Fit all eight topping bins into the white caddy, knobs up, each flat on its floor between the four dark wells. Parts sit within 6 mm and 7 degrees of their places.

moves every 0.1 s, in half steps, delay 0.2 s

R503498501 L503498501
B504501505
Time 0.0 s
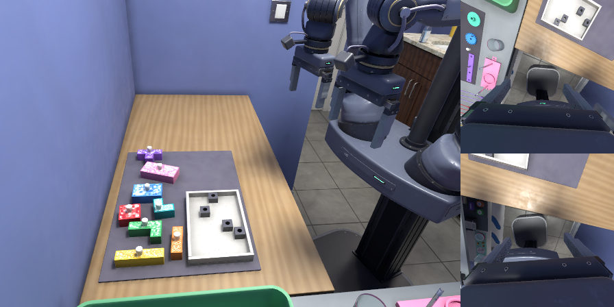C534 R559584451500600500456500590110e595502517 L569574388500600500456500590110e646503384

B515505518
R499500498 B529510535
B540514550
B548517560
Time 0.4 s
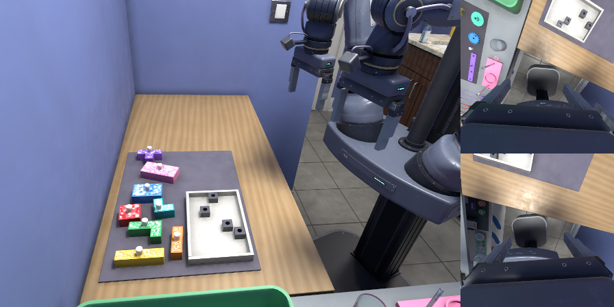C534 R557584446500600500452500588110e591502514 L569573383500600500452500588110e646503382

B551519564
B552519564
B545516556
B537513548
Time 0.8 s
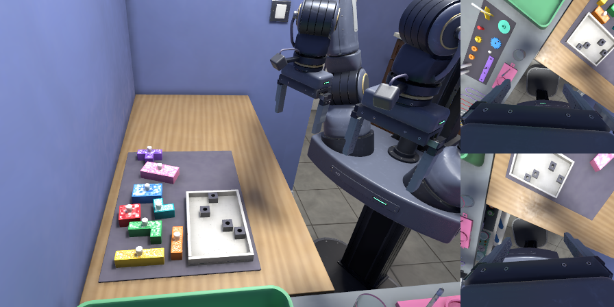C534 R545584411500600500437500578110e569502486 L569574351500600500437500578110e646503366

B524509531
B511504514
hold
hold
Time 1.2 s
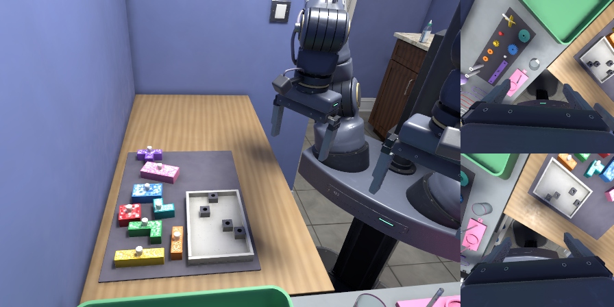C534 R542584386500600500428500569110e555502462 L574574330500600500428500569110e648503354

L498500501
hold
hold
hold
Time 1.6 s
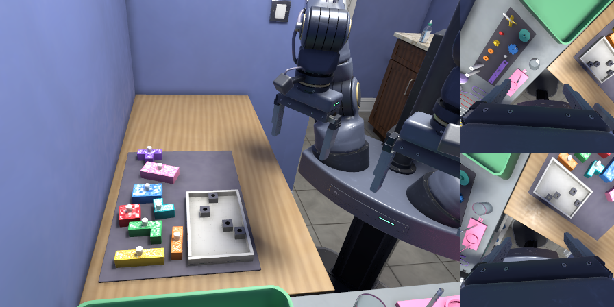C534 R543584387500600500428500569110e554502461 L574573331500600500428500569110e648503353

hold
R487502501500496500460
R467508500500488500460
R436516499500478500460
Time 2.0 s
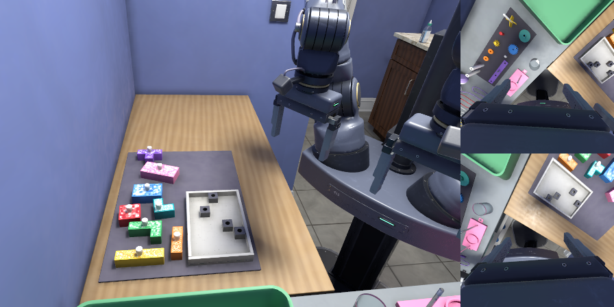C534 R541584387500600500427500569110e554502461 L574574331500600500428500569110e648503353

R410522500498470501500
R389532498498462501460
R378540499501456502460
R380544498501454502460
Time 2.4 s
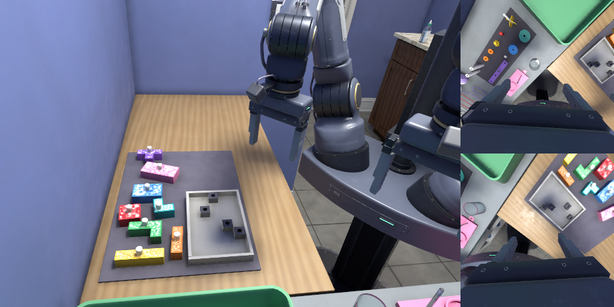C534 R523589386500600500414501551071e549504455 L574574331500600500428500569110e648503353

R386546497498454501471
R394550498498454501500
R396556499499452503500
R406560497499454503500
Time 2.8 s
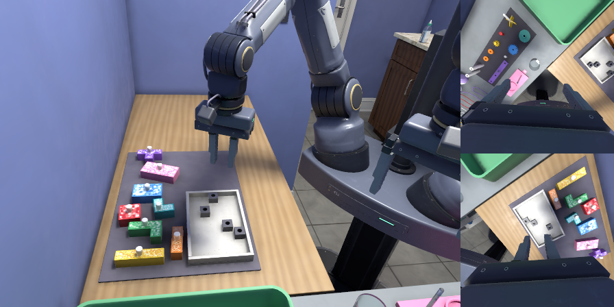C534 R500598385501600500403501523028e540508448 L574574331500600500428500569110e648503353

R412564496501454502500
R420566497501454502500
R422570498498454501500
R428574498498454501500
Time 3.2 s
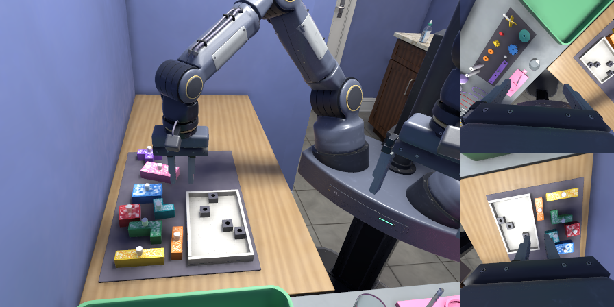C534 R477614385501600501401501484028e522522439 L574574331500600500428500569110e648503353

R436576499499454503500
R448572497499458503500
R459562497499466503500
R475544498500476500500
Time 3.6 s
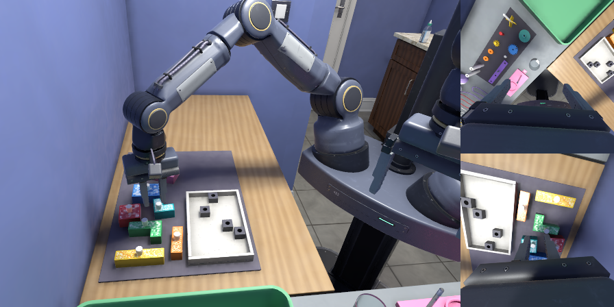C534 R463629384500600500411500455028e513533436 L574574331500600500428500569110e648503353

R487526500500484500500
R496510500
hold
R502498499
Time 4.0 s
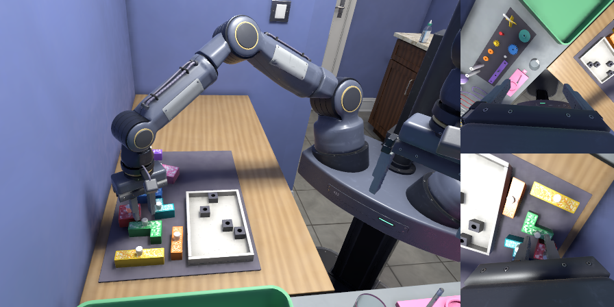C534 R458638384500600500419500441028e508544433 L574574331500600500428500569110e648503353

hold
R503500501
R504514498
R504528498
R502532499
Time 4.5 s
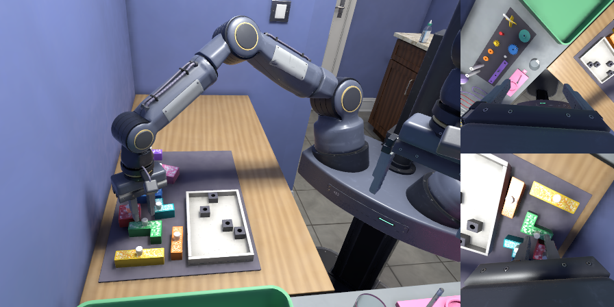C534 R458639384500600500419500441028e508544433 L574574331500600500428500569110e648503353

R501522502
R503512501
hold
hold
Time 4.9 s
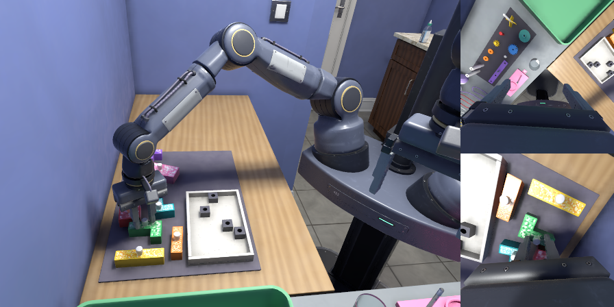C534 R458645383500600500419500441028e506547432 L574574331500600500428500569110e648503353

R501496502500500500472
hold
R503498501
hold
hold
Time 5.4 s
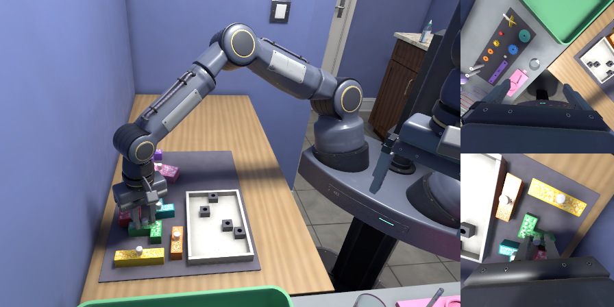C534 R458645384500600500419500441024e506547432 L574574331500600500428500569110e648503353

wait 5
R503496501
hold
hold
hold
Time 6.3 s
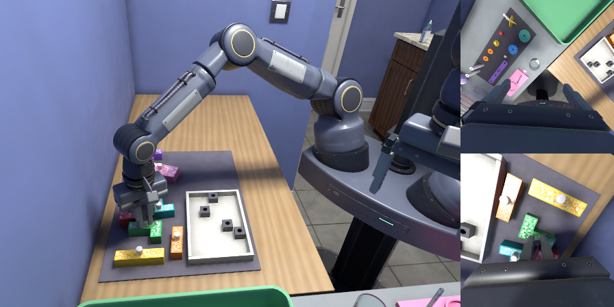C534 R458645384500600500419500441013e506547432 L574574331500600500428500569110e648503353

R503480501
R503460501
R504440500500502500500
R506432499500506500500
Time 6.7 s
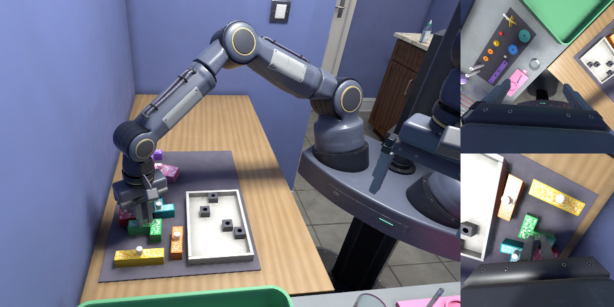C534 R458642384500600500419500441013e507546432 L573574331500600500428500569110e648503353

R515438500500520500500
R522454501500538500500
R530476499500558500500
R539490498500576500500
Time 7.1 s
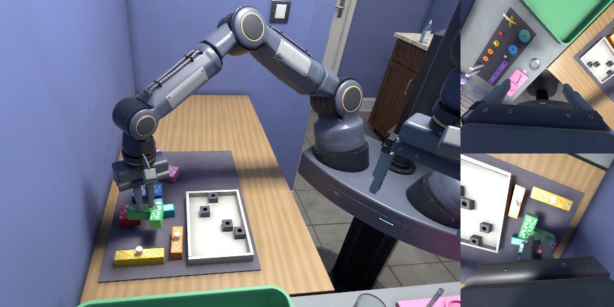C534 R461629384500600500411500454013e511537434 L574574331500600500428500569110e648503353

R544496500500584500500
R546498499500588500500
R546498499500588500500
R546498499500588500500
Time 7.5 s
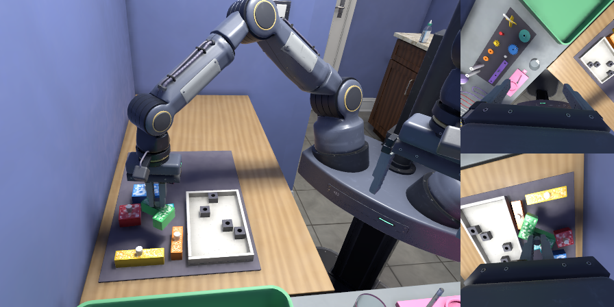C534 R468628383500600500400500505013e515532433 L574574331500600500428500569110e648503353

R546498499500588500500
R546498499500586500500
R546498499499588498500
R546498499499588498500
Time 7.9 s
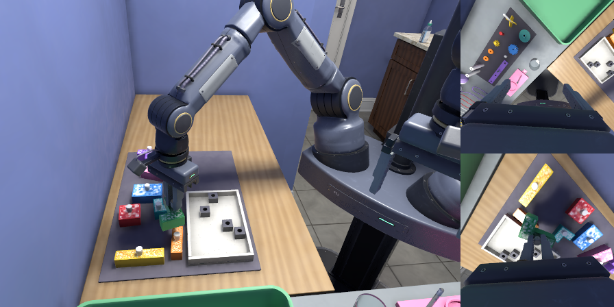C534 R479628383499600500430500571013e524524429 L574574331500600500428500569110e648503353

R546498499500586500500
R546498499502586499500
R546498499500588500500e531482486
R546498499500586500500
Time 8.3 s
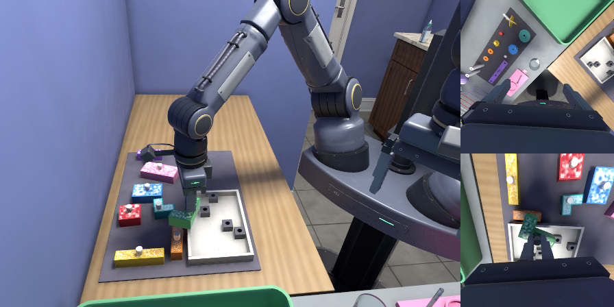C534 R489628383500600500489500599013e531519426 L574574331500600500428500569110e648503353

R546498499500588500500
R544498500500586500500
R541504499500580500500
R533514500500566500500
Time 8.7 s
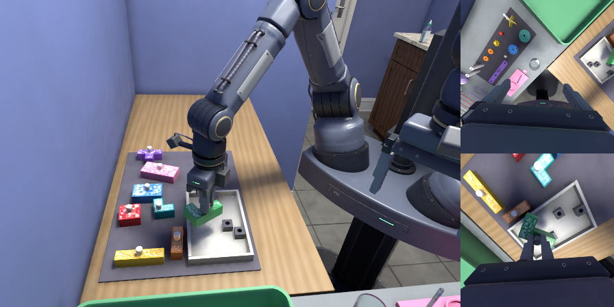C534 R498628382500600500552500585013e539515422 L574574331500600500428500569110e648503353

R524526500500546500500
R516532501500528500500
R508530503500514500500
R503524501
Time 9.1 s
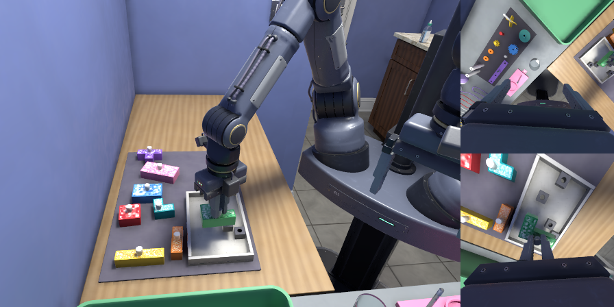C534 R503632382500600500578500562013e542515418 L574574331500600500428500569110e648503353

R503516501
hold
hold
hold
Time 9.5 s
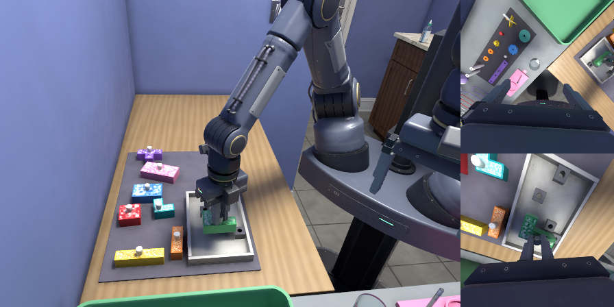C534 R504637382500600500581500559013e541517415 L574574331500600500428500569110e648503353

R500498500
R497502499
R497506499
R500508500
R501508502
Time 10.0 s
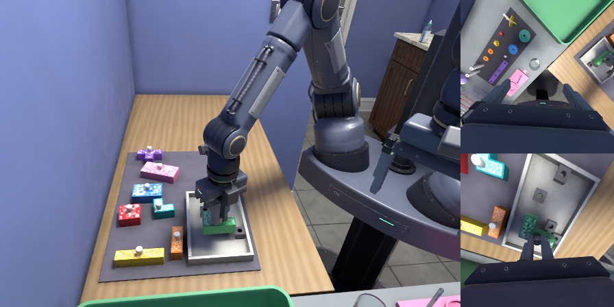C534 R504637382500600500581500559013e541517415 L574574331500600500428500569110e648503353

R501510502
R500508500
R502508499
R503508501
